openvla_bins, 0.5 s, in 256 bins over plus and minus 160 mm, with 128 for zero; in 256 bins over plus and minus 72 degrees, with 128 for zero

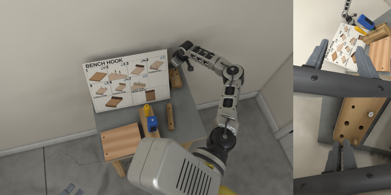R 169 -179 1410, -13 31 94, -73 61 -30, 6. L -254 331 876, 58 -73 36, 28 60 75, 52. Base. Camera 1253, 0 -44 -90

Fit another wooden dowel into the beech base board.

144 158 60 124 126 114 0 128 128 128 128 128 128 121 128 128 128
